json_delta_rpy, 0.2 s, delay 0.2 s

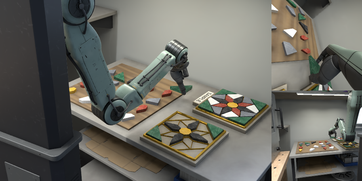R 623 -154 93, 20 -28 -94, 83 55 1, 30, tips 20 21 149, 19 88 150, 8 54 76, -14 51 68. Base. Camera -711 -634 821, 78 41 -47, 47 -88 1

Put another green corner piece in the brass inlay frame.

{"arm": {"position": {"x": -39.9, "y": -20.9, "z": -0.1}, "grip": 0.13}}
